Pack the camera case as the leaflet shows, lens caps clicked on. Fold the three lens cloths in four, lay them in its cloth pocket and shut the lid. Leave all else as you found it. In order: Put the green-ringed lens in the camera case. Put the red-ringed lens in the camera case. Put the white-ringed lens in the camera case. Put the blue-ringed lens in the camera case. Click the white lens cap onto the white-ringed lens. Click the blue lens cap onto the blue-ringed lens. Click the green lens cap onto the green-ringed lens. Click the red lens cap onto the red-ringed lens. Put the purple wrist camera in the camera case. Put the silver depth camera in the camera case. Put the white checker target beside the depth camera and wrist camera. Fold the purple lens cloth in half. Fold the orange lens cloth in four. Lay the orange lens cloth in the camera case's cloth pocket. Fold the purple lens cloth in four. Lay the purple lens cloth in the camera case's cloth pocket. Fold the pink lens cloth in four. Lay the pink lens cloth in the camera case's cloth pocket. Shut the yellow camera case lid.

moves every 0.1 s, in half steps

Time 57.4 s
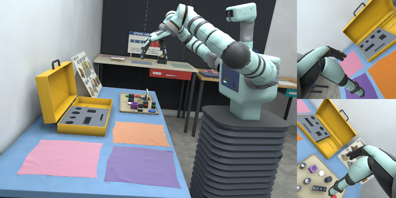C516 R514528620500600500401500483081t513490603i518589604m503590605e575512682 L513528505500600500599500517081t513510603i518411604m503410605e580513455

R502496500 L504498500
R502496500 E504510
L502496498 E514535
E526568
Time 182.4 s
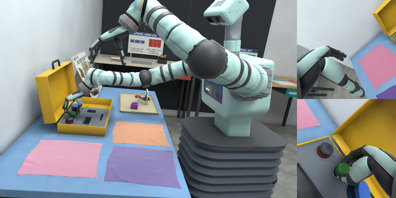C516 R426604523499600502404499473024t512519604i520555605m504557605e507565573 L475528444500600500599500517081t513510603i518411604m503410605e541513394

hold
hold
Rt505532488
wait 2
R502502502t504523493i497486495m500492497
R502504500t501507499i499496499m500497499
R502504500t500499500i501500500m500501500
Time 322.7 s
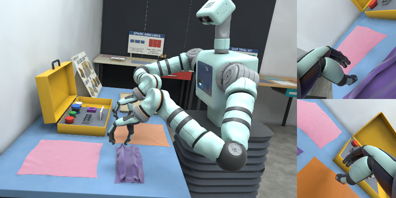C516 R485598510490599499401490493030t513518604i517560605m504561605e503560586 L488598452490600499599510506030t513482604i518440605m504439605e573581412

L502496500 B499436487
B499437488
B498440488
B498445489
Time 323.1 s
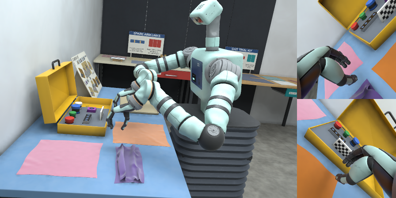C516 R481598538490599499401490497030t513518604i517560605m504561605e502560617 L483598480490600499599510503030t513482604i518440605m504439605e566581441

B499451490
B500460492
B500470494
B499481496
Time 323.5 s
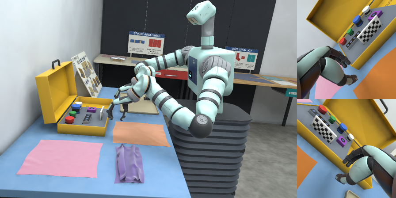C516 R479598564490599499401490500030t513518604i517560605m504561605e502560638 L479598506490600499600510500030t513482604i518440605m504439605e561581460

B500492499
hold
hold
hold
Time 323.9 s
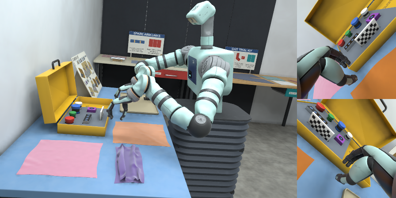C516 R479598565490599500401490500030t513518604i517560605m504561605e502560640 L479598507490600500600510500030t513482604i518440605m504439605e561581462

hold
hold
R508498499m500499500 L510498501i500501500
R517500489500498498500t500506499i500497499m500497499 L518500495500498498500t500495499i500504499m500502499
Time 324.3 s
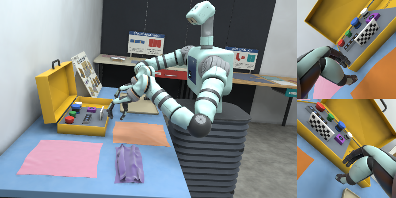C516 R479598565490599500401490500030t513518604i517560605m504561605e502561640 L479598507490600500600510499030t513482604i518440605m504439605e562581462

R523502482t500501500i500499500m500498500 L527502492t500499500i500502500m500502500
R530504478500498498500t500503500i500498500m500498500 L533504490500498496500t500497500i500502500
R538504475500498496500t501510498i500493499m500496499 L541504489500496496500t501490498i500506499m500504499
R542506469500496494500t500501500i501500500m500499500 L547504488500496496500t500500501i500501500m500501500
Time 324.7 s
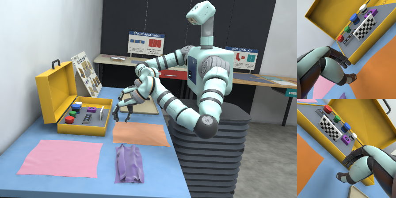C516 R485599560492600500400492498024t513521604i517558605m504558605e503562634 L485599505492600500600508501025t513479604i518443605m504441605e568580459

R545506465500496494500t499497501i500502501m500501500 L551506486500496494500i500498501
R547506465498496496500 L551506484498496494500t499505501i500496501
R547506467498496494500 L551508484498496494500
R545508467500496494500t500499500 L551508486500496494500
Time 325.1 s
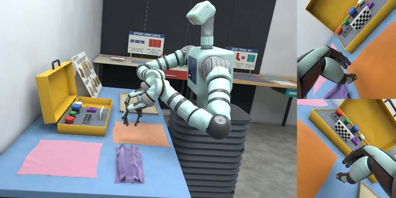C516 R496602551497600500400497495025t513521605i518559606m504558605e504564626 L498602500497600499600503505025t513480604i518442606m504442605e578578456

R540512471500496496500 L547512490500496494500
R536518477500496496500 L541518489
R529530484 L531528492500498498500
R521538492498500498500 L522538498
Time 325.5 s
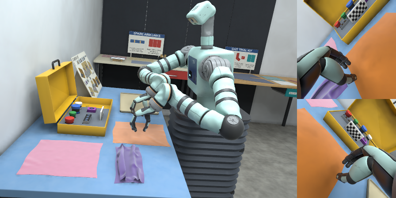C516 R504607545499600500400499493026t513520604i517559606m504558605e507567619 L507607498499600500600501507026t513480604i518442606m504442605e589577455

R514538497 L514540501498500498500e525524518
R508534501 L510536503
R506526502 L506526502
R504518502 L504518500
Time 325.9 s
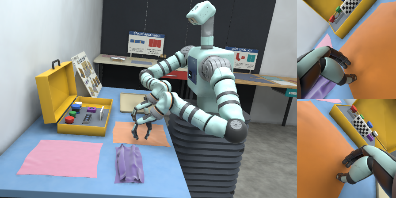C516 R505615545500600500400500493026t513520604i517559606m504558605e510571619 L509614498500600500600500507026t513480604i518442606m504442605e593581458

R504508502 L504508502
hold
hold
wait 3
R502498502 L502498500
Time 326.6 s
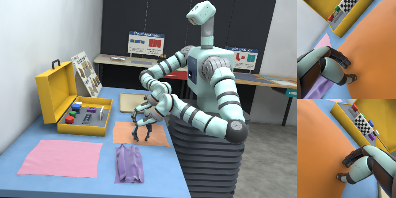C516 R506617545500600500400500493026t513520604i517559606m504558605e510572619 L509617497500600499600500507026t513480604i518442606m504442605e594582459

R502500502 L502500500
R502502502 L502502502
R502502502
R502502502 L502500502
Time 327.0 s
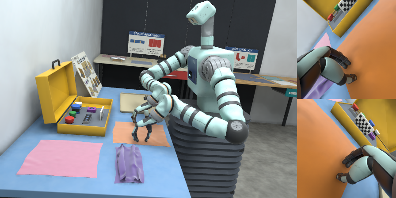C516 R506617545500600500400500493026t513520604i517559606m504558605e510572619 L509617497500600499600500507026t513480604i518442606m504442605e595582459

L502502502
R502502502 L502504502
hold
hold
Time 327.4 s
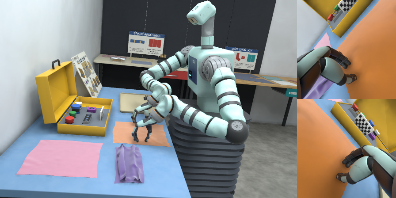C516 R506618545500600499400500493026t513520604i517559606m504558605e510572619 L509618497500600499600500507025t512480604i517442605m504442605e595582459

Rt500505500i500494500m500496500 L500502500t500495500i500505500m500505500
hold
Ri500494500m500495500 L502500502i500505500m500505500
Rt500504500i500494500m500495500 Lt500496500i500505500m500505500
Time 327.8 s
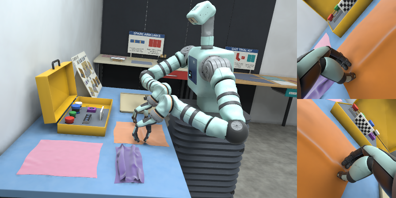C516 R506618545500600499400500493017t513524604i517554606m504554605e510572619 L509617497500600499600500507017t513476604i517446605m504447605e595582459

R502500502t500504500i500494500m500495500 Lt500496500i500505500m500505500
Rt500504500i500494500m500495500 Lt500496500i500505500m500505500
Rt500504500i500493500m500495500 L502502500t500496500i500505500m500505500
Rt500504500i500493500m500495500 Lt500496500i500505500m500505500
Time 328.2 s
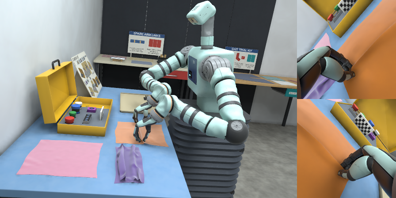C516 R506617545500600499400500493005t513529604i518546606m504547605e510572619 L509617497500600500600500507006t513471604i517452606m504453605e595582459

Rt500504500i500493499m500495500 Lt500496500i500506500m500505500
Rt500505500i500493498m500495500 Lt500495500i500506500m500505500
Rt500505500m500495500 Lt500495500i500506499m500505500
R502502502t500501500m500494500 Lt500494500i500506498m500505500
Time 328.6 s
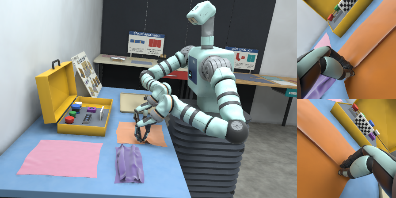C516 R506617545500600499400500493000t513531605i518542606m504543606e510572619 L509617497500600499600500507000t513469605i518457606m504458606e595582459

Rt500504499i500497499m500498499 L502502502t500493498m500503499
Rt501513496i499492497m500496498 Lt501485495i499511496m500505497
Rt502521492i498487494m500495496 L502502500t502477490i498515493m500508495
R502502502t502525490i497484493m500493496 Lt502476489i497516492
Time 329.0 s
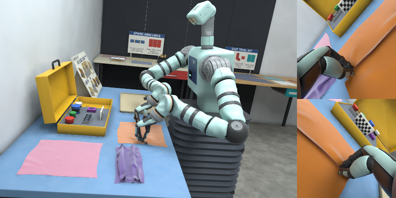C516 R506617545500600500400500493000t513531605i518541605m504542606e510572619 L509617497500600499600500507000t513468605i519459605m503461605e594582459

Lt502477490i497515493
hold
Rm501494497
Lm501503499
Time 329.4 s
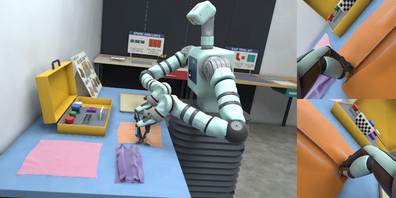C516 R506617545500600499400500493000t514532605i519541605m503540604e510572619 L509617498500600499600500507000t511465604i519459605m503464603e594582459

Lt504479491
hold
L500502502
hold
L502502500
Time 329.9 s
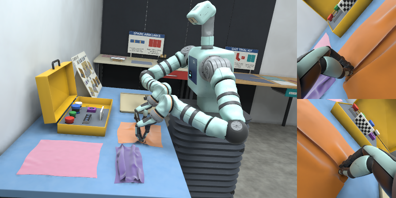C516 R506617545500600499400500493000t514532605i519541605m504540605e510572619 L509617497500600499600500507000t511464604i519459605m504465603e594582459

Li497515492
hold
hold
hold
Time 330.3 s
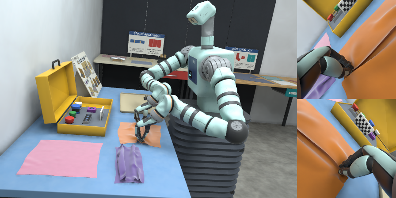C516 R506617545500600499400500493000t514532605i519541605m504540605e510572619 L509618498500600500600500507000t511463604i519459605m504463604e594582459

hold
L502502500500500500500
hold
Li496516492m501506497
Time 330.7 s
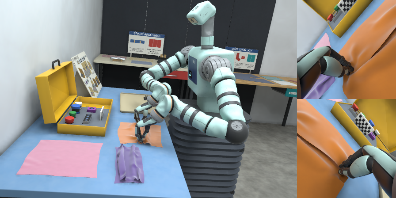C516 R506617545500600499400500493000t514532605i519541605m504540605e510572619 L509618498500600500600500507000t512458602i518463603m503463604e595582459

hold
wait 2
R502500502 L500498500
R502496502 L500496500
R502492502 L502492502
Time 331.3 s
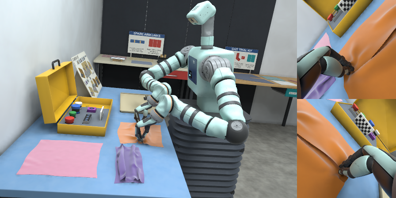C516 R506617545500600500400500493000t514532605i519541605m504540605e510572619 L509618497500600500600500507000t513458602i519463604m504462604e595582459

R502488502 L502488502
R502484502 L502484502i497512494
R502482502 L502480502
R502482502 L502480502
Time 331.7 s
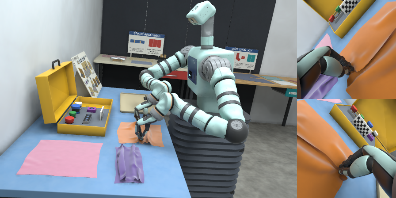C516 R506615545500600499400500493000t514532605i519541605m504540605e510571619 L509615497500600500600500507000t513458602i519462604m504462604e594581458

R502482502 L502482502
R502482502 L502482502
R502482502 L502482502t501502500i499501499m499499500
R502482502 L502480502t501502501i499500500m499498500
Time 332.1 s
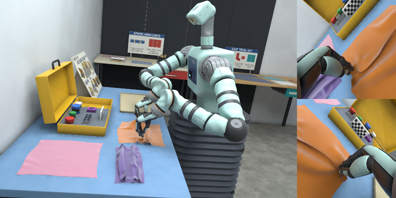C516 R506611545500600499400500493000t514532605i519541605m504540605e509570619 L509611497500600500600500507000t512458602i518462604m504462604e593579457

R502482502 L502480502t501500500
R502482502 L502482502t501494497i500505498m500501499
R502482502 L502482502t500505500i501499500m500498501
R502482502 L500484502t499506501i501498501
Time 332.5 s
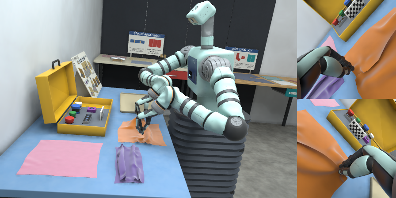C516 R506608545500600500400500493000t514532605i519541605m504540605e508568619 L509608497500600500600500507000t512458601i519461604m503461604e591577455

R502486502 L500486502t499505501i500498501
R502490502 L502488502t499503500
R502492502 L502490500t498504500i501499500m499498501
R502494502
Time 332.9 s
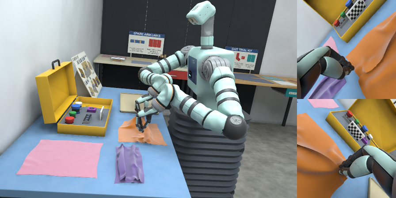C516 R506606545500600500400500493000t514532605i519541605m504540605e508567618 L509606497500600500600500507000t512459600i519460605m503461604e590576455

Li501498501
hold
Lt497504501i502497501
Li502497501
L502500504t497510501i502493502m499493502
L504502504t497519502i502484504m499483504
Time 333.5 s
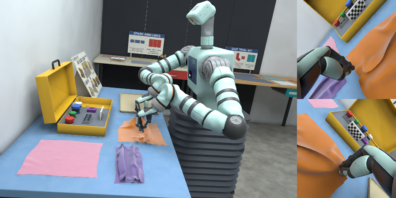C516 R506606545500600500400500493000t514532605i519541605m504540605e508567618 L509606497500600500600500507000t512460600i521460605m503461603e590576455

L504504504t496525502i502479504m499479503
L502506506t499519501i501483501m500484500
L502510506t501510501i498490499m501491499
L504512506i498492499
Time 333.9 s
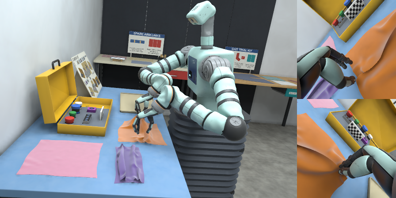C516 R506606545500600500400500493000t514532605i519541605m504540605e508567618 L509608498500600500600500507029t509483602i522441609m502441606e591578456

L504512506t502501501
L504512506i498499498
L504512504t501499501
L502512504t501499501
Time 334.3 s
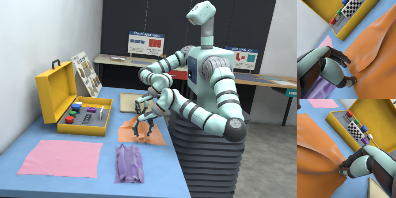C516 R506606545500600500400500493000t514532605i519541605m504540605e508567618 L510611499500600500600500507035t511485603i520437607m503438606e592580457

L502514504
L504514502
L502510502t501499500i499501499m501500499
L502508504
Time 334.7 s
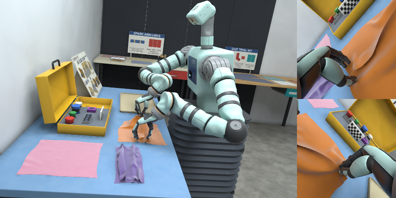C516 R506606545500600500400500493000t514532605i519541605m504540605e508567618 L510615499500600500600500507033t512484604i519438606m503438606e594582459

L502504504
L502502502
L502500502t501497500i500502500m500501500
Lt501492499i500505499m500503499
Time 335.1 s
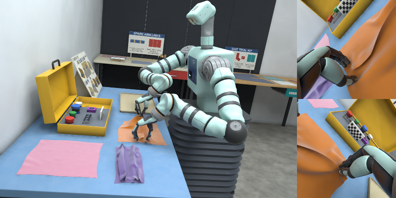C516 R506606545500600500400500493000t514532605i519541605m504540605e508567618 L510617500500600500600500507031t512483604i518439605m504438605e594582459

Lt501499500i500501500m500501500
Lt500503501i500498501m500499501
Lt500504501
L502498502i500498500
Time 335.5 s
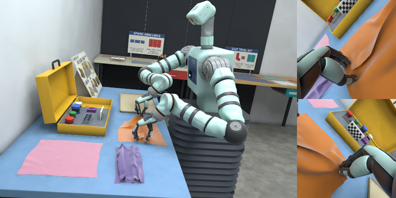C516 R506606545500600500400500493000t514532605i519541605m504540605e508567618 L510617500500600500600500507031t513482604i518439606m504439605e594582459

L502500502
L502500502
L500500500
L500502500
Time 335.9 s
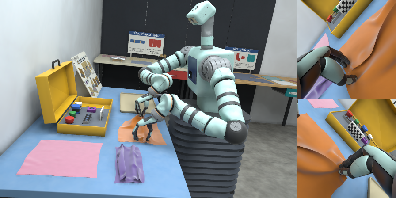C516 R506606545500600500400500493000t514532605i519541605m504540605e508567618 L510617500500600500600500507031t513483605i518439605m504438606e594582459

L502502502
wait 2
Lt500501500
Lt500497500i500502500m500502500
Lt500495500i500504500m500505500
Li500504500
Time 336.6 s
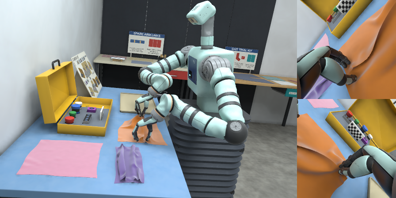C516 R506606545500600500400500493000t514532605i519541605m504540605e508567618 L510618500500600500600500507030t513482604i518440605m504440605e594583459

Lt500495500i500504500m500505500
Lt500496500i500504500m500505500
Lt500496500i500504500
Lt500496500i500504500m500504500
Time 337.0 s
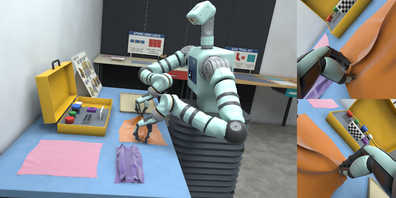C516 R506606545500600500400500493000t514532605i519541605m504540605e508567618 L510618500500600500600500507018t512477605i518445605m504447605e594583459

Lt500496500i500504500m500504500
Lt500495500i500504500m500504500
Lt500495500i500504500m500504500
Lt500495500i500505500m500505500
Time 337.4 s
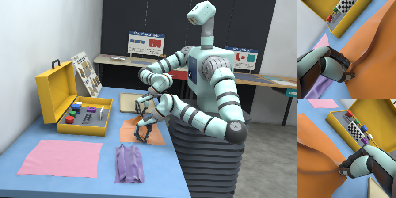C516 R506606545500600500400500493000t514532605i519541605m504540605e508567618 L510617500500600500600500507009t512472605i518450605m504451605e594583459

Lt500495500i500505500
Lt501494500i500505500m500505500
Lt501494500i500505500m500505500
Lt500493500i500506500m500505500
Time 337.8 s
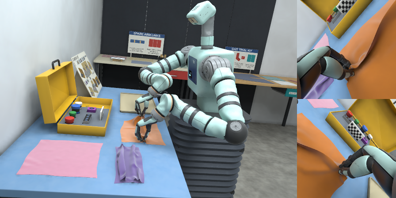C516 R506606545500600500400500493000t514532605i519541605m504540605e508567618 L510617500500600500600500507001t512469605i518454606m504456606e594583459

Lt500498499i500507498m500506499
Lt500493498i499504499m500502499
Lt501486496i499506498m500505498
Lt502480494i499508497m500506497
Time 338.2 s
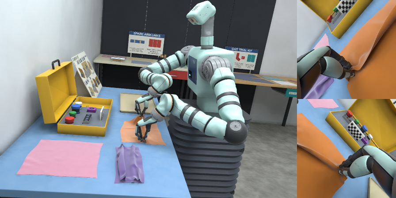C516 R506606545500600500400500493000t514532605i519541605m504540605e508567618 L510617500500600500600500507000t512470606i518457606m503457606e594583459

Lt502478493i499511496m501507497
L502502500
hold
Lm500508496
hold
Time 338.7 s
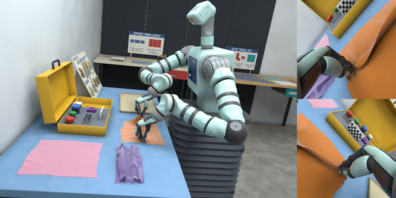C516 R506606545500600500400500493000t514532605i519541605m504540605e508567618 L510617499500600500600500507000t513469606i520458606m504457607e594582459

L502500502t501478492
L502502502
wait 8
L502498502
R502496502 L502492502
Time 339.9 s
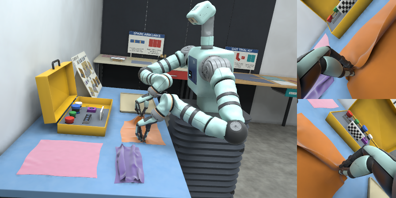C516 R506606545500600500400500493000t514532605i519541605m504540605e508567618 L510617500500600500600500507000t513469606i520458606m503457607e594582459

R502494502 L500486500t501478493
R502494502 L500482500
R502494502 L502476502502500500500
R504494502 L502472502i496511495
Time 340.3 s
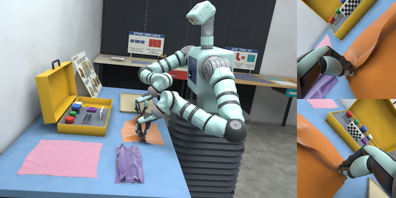C516 R506605545500600500400500493000t514532605i519541605m504540605e508567618 L510613499500600501600500507000t512469606i520457606m503456607e593581458

R504494502 L502472502
R502494502 L502472502i498513495
R502492502 L500472502
R502490502 L498472500
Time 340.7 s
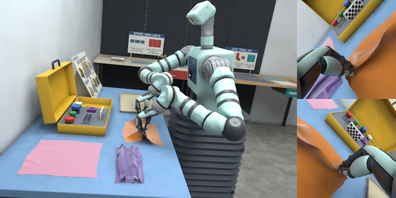C516 R506604545500600500400500493000t514532605i519541605m504540605e507567618 L510607499500600501600500507000t512469606i521458606m503456607e591578456

R500486502502500500500 L500472500t502477493m501510496
R500484502 L500472502
R498482502e492482499 L498472502t502476492
R496478504e488474499 L496472502t503475492m502510495
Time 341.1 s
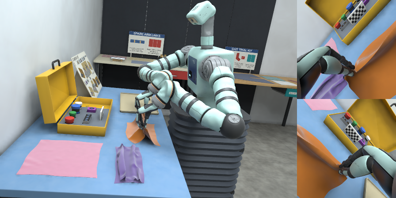C516 R505601545500600501400500493000t514532605i519541605m504540605e506564618 L509602499500600501600500507000t511468606i521460605m501458607e588575454

R496476502e486470499 L494472502
R498474502e488468497 L494472500
R496472502e488466499 L496472500
R494472502e488466499 L496472502
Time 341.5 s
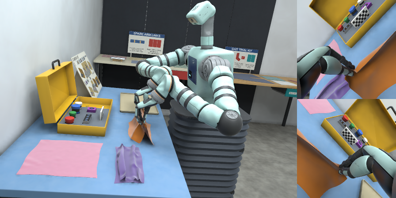C516 R504596545500600501400500493000t514532605i519541605m504540605e503556617 L507596499500600501600500507000t511468606i521460605m501458607e584572452

R496472504e490466499 L494472502
R496472504e492466499 L494472500
R494472502e492466499 L496472500
R494474502e492468499 L496474502
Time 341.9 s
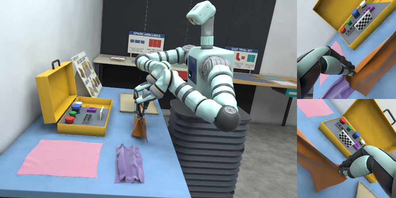C516 R503591545500600500400500493000t514532605i519541605m504540605e501548617 L506591499500600501600500507000t511468606i521460605m501458607e581568450

R496476502e494470500 L494476502
R498480502e496474500 L496480502
R498484502e496484504 L498484500
R500488502 L500488500
